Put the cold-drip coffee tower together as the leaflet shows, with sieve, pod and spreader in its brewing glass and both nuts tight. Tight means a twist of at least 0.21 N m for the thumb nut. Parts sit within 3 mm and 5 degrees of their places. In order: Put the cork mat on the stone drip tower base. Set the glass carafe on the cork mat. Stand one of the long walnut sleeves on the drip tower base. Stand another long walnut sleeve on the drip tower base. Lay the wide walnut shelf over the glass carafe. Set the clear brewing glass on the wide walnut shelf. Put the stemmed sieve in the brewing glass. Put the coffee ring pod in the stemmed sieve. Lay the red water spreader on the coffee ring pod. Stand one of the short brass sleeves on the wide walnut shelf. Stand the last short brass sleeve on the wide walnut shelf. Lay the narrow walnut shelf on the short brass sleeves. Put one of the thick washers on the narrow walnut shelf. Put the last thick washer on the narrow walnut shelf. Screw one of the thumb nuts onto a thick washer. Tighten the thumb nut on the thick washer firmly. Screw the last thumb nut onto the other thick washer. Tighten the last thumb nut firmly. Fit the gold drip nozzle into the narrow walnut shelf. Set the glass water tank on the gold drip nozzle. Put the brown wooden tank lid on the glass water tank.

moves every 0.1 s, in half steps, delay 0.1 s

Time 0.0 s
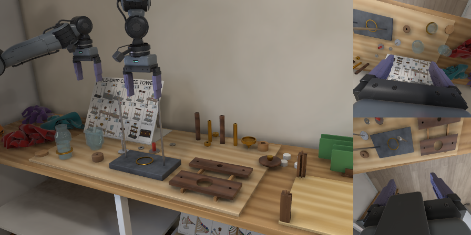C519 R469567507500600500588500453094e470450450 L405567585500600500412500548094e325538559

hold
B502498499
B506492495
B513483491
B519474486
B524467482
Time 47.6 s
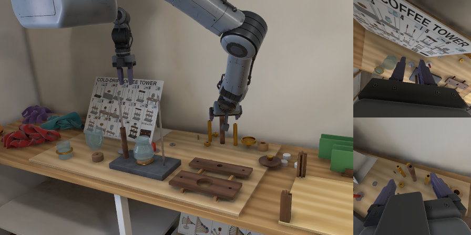C519 R541613575500562579600500501094e541519463 L437582621499600500597501474035e374477631

hold
hold
R500500500500500500460
R500500500500500500460
R500500500500500500460
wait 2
R500500500500500500460
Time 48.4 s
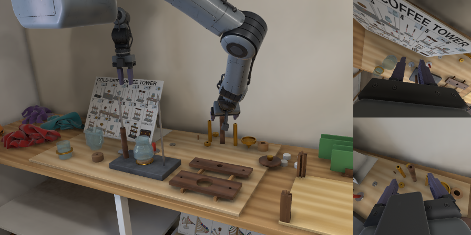C519 R541613575500562579600500501074e541520464 L437582621499600500597501474035e374478631

R500500500500500500473
hold
hold
hold
R499500503
R499508514
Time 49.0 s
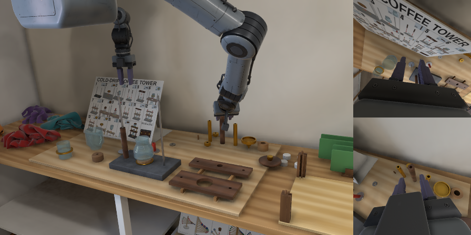C519 R541613575500562579600500501040e541520464 L437582621499600499597501474035e374478631

R500520528
R501532541
R498538549
R498534545
R499528535
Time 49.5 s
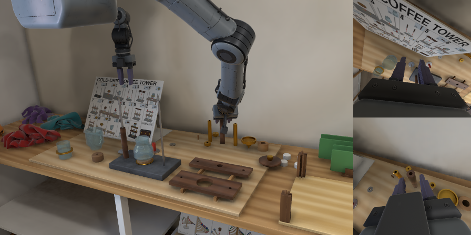C519 R541620586499561579600500501040e536525474 L437582621499600500597501474035e374478631

R501516518
hold
hold
R500500500500500500460
hold
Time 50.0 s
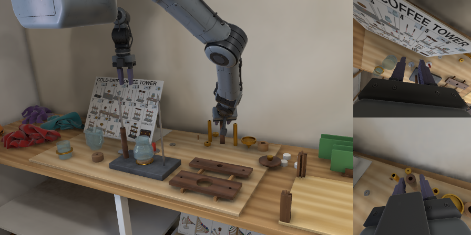C519 R541623589500562579600500501040e532527480 L437582621499600499597501474035e374478631

hold
R500502500
hold
hold
hold
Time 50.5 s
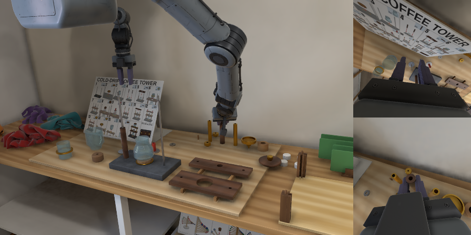C519 R541623589500561579600500501020e532527480 L437582621499600500597501474035e374478631

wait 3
R500482500
R500460500
R500442500498498501500
R495430496500494500500e541458472
R484422484501484502500
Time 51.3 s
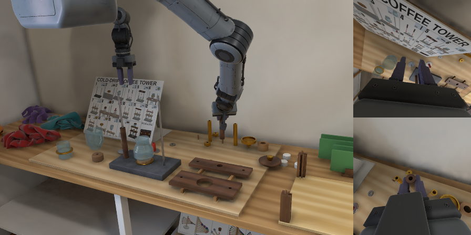C519 R541615589499562578600500501019e536523476 L437582621499600499597501474035e373478631

R468422468501472502500
R450422453500456500500
R437418442500446500500
R434414434501440502500
R431414429499438503500e533426469
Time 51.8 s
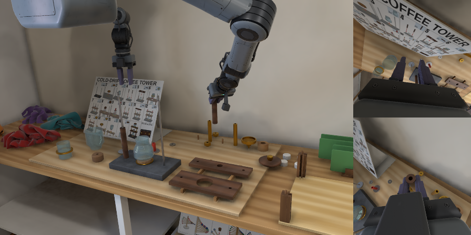C519 R530593579476562575595499531019e548508464 L437582621499600499597501474035e373477631

R431412429499438503500e528426481
R431412429501438502500
R432412426501438502500
R434414425498438501500
R437412426498436501500
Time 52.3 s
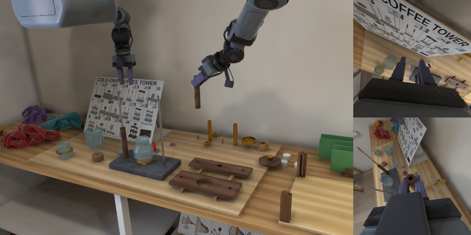C519 R511569559439561550563500578019e555489457 L437582621499600499597501474035e374477631

R439412426500438500500
R442416427501440502500e509440525
R448426433499446503500
R460442451498458501500
R473462469498472501500
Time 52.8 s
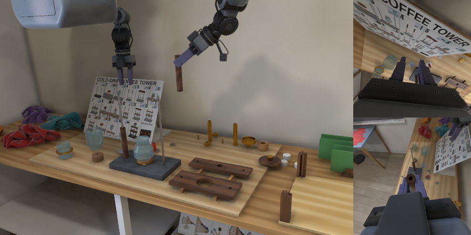C519 R495546540422561511513499599019e557474461 L437582621499600499597501474035e374478631

R487482485498486501500
R497494495
hold
hold
R484504496
